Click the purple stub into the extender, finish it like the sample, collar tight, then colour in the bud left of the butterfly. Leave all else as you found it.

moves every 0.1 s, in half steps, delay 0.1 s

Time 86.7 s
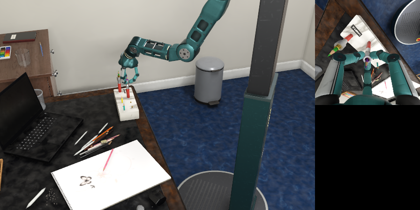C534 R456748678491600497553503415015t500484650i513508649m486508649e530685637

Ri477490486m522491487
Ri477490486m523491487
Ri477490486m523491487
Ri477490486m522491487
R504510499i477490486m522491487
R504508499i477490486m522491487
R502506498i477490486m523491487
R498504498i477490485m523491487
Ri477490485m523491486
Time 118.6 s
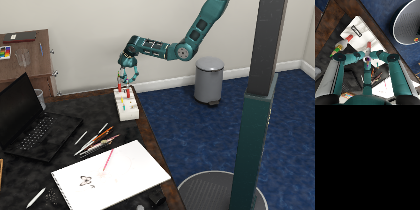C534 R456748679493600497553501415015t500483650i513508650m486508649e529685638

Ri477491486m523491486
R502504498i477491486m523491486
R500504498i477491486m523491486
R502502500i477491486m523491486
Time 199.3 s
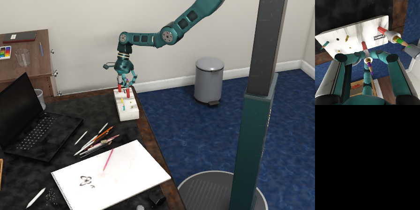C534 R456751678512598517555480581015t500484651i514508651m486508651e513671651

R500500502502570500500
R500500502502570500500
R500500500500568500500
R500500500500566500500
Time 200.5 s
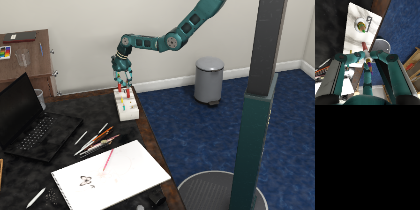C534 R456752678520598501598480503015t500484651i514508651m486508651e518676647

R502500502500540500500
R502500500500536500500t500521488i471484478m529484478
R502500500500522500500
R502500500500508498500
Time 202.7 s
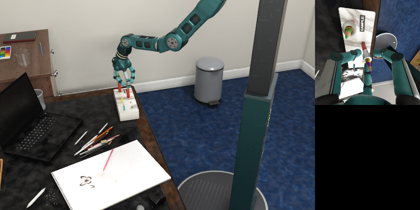C534 R456752678521598497596479482035t500474652i522513652m477513652e518676646

R500500498498426500500
R500500500498412500500
R500498500500406500500
R500500498500404502500
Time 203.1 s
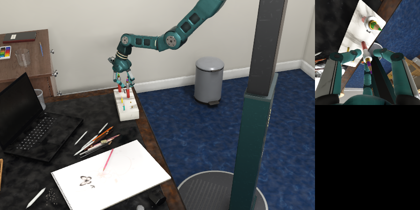C534 R456752678520598507592479534035t500474652i522513652m477513652e516675648

R500500500500402502500
R502500500500402500500
R502498500500404500500
R502498500498404500500
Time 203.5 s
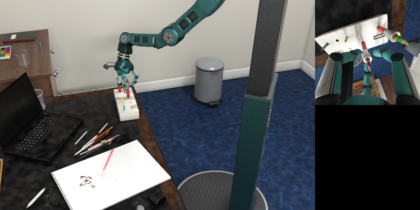C534 R456752678509598519546479586035t500474652i522513652m477513652e513671651

R502500500500404498500
R502500500500410498500
R500500498500418500500t500503500i498499500m502499500
R500498498500434500500t500508500i493496500m507496500
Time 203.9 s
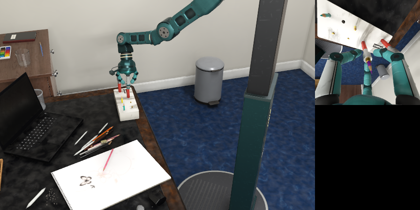C534 R456752678495598520478479595035t500474652i522513652m477513652e508666653

R502498498500450498500t500505500i497498500m503498500
R500498500500474500500t500507497i491495496m510494496
R500500500500492500500t500502500i499499500m502499500
Rt500504501i497498501m503498501
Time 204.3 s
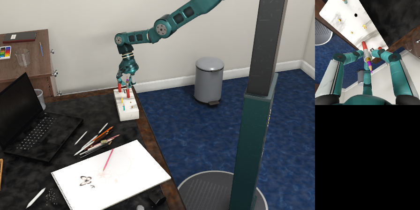C534 R456751677488598517445479581023t500480652i517510652m483510652e506664653

Rt500504499i495497498m505497498
Rt500514493i482490489m518490489
Rt500522486i472484479m528484479
hold
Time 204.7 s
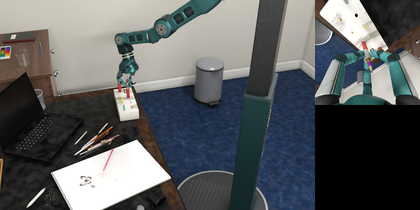C534 R456752677488598517444479580017t500483652i515509651m485508652e506663653

R500498502500504500500
R498498500500520500500
R498498500500538500500
R498498500500554500500
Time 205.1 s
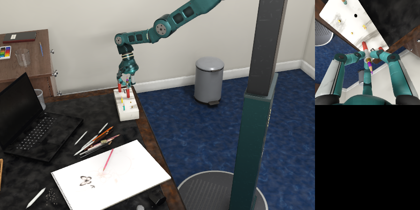C534 R456752677489598518449479584015t500484651i514508651m486508651e506663653

R496498499500564500500
R496498499500568502500
R498498502502570502500
R498498502502570500500
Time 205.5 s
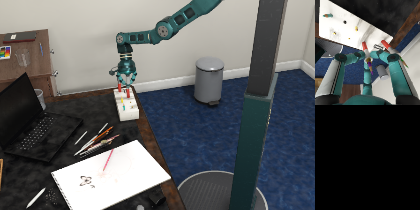C534 R456752677498598520490480597016t500485651i515508651m486508651e508666653

R498498502500570500500
R498500502500570502500
R500500502500568502500
R500500502502560500500
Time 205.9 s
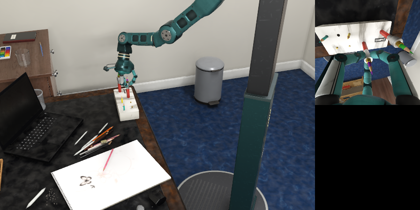C534 R456752677508598519535480592015t500485650i514508651m486508651e512670651

R500500502502550500500
R500500500500530500500
hold
R500500500500498500500
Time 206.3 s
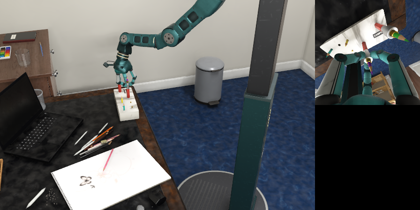C534 R456752677514598514569480570015t500485650i514508651m486508651e514673650

hold
hold
Rt500519489i473485480m527486481
hold
Rt500514492i479489486m521489487
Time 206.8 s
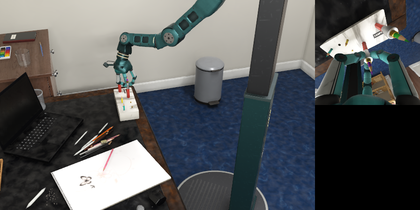C534 R456752677514598514567480571015t500485650i514508650m486508651e514672650

Rt500505497i492496496m508496496
Rt500499500i501500500m499500500
Rt500499500
Rt500499500i501501500m499501500
Rt500498500i501501500m499501500
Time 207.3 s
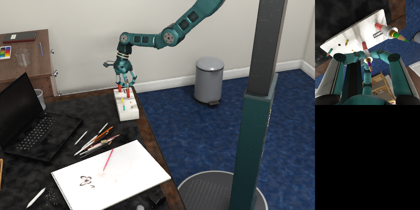C534 R456752677514598514568480571019t500483651i516509651m484509652e514672650

Rt500495500i504502500m495503500
Rt500492501i506504501m494504500
Ri505503501
Rt500496501
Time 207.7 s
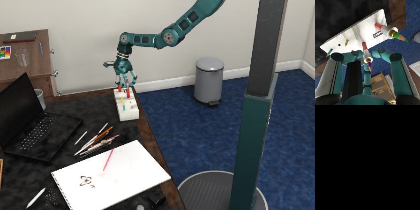C534 R456752677514598514568480570030t500477651i520512651m479512652e514672650

R500496500t500499501m499501501
R500480500
R502460500t500500501
R502444498502500502500
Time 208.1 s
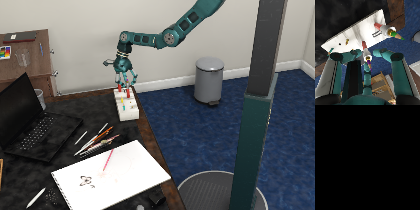C534 R456749677514598514568480570035t500474652i522513652m477513653e515673650

R504440499505498507500
R511446496511494518500
R518456493518490532500
R525470489524488543500
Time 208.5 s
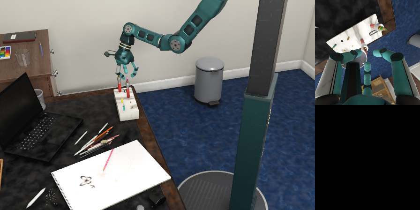C534 R457737677503598520568483571035t500474653i522513652m477513653e522679646

R529478487529486550500
R529484489530484553500
R528484491530484553500
R526486491530484553500
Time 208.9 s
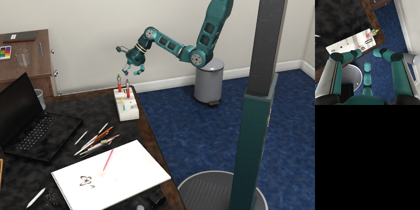C534 R461732675470588536565491575035t500474653i522513652m477513653e545691633

R526486491532484555500
R526486491532484555500
R526488491530484553500
R526490493530486553500
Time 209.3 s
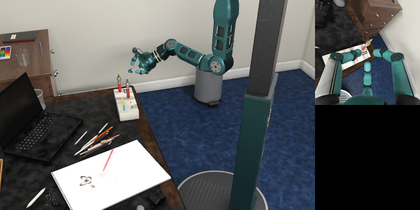C534 R466727673431555548556499583035t500474653i522513652m477513653e566693620

R525490495529488550500
R521490496526488544500
R515492497521490537500
R508494500514496523500
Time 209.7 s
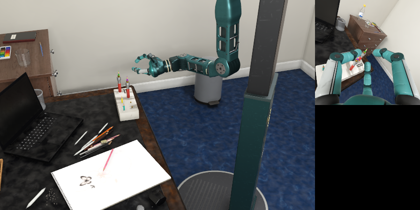C534 R471724671414518547548500588035t500474653i522513652m477513653e571693613

hold
hold
hold
R500502500
R500512500e500512500
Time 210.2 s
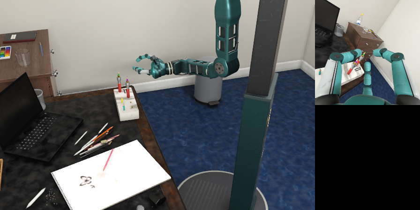C534 R471723671412510547547500588035t500474653i522513652m477513653e570693613

R500524500e500526500
R500536500e500538500
R500546500e498542502
R500556500e495542505
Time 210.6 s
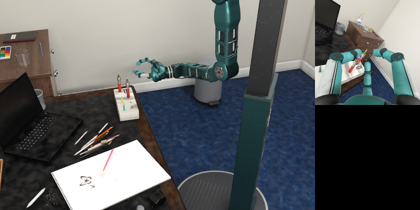C534 R471729671412510547547500588035t500474653i522513652m477513653e570697613

R500546500e497540504
R500538500e500540500
R500538500e500540500
R500542500e500540500
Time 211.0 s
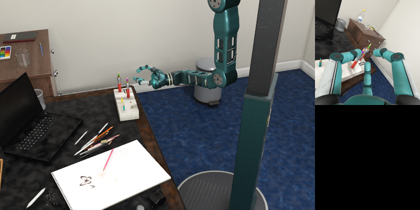C534 R471739671412510547547500588035t500474653i522513652m477513653e570706614

R500542500e500540500
R500540500e500540500
R500538500e500540500
R500536500e500540500
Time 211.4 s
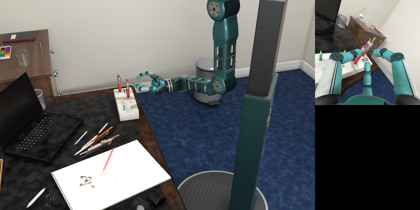C534 R471748671412510547547500588035t500474653i522513652m477513653e570715614

R500536498e500540498
R500540498e500540500
R500540500e500540500
R500532502e500540498
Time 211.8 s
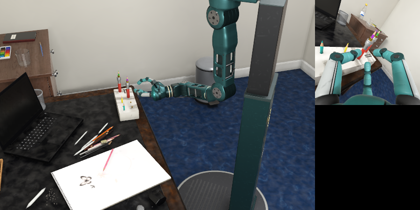C534 R471757671412510547547500588035t500474653i522513652m477513653e570724614

R500520500e503534496
hold
hold
hold
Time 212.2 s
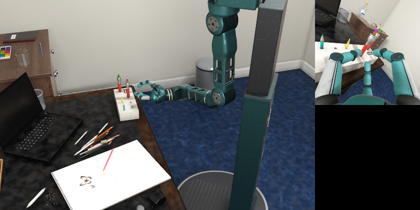C534 R471760671412510547547500588035t500474653i522513652m477513653e571730613

hold
R486502508500498500500
R473504515
R463506521498498500500
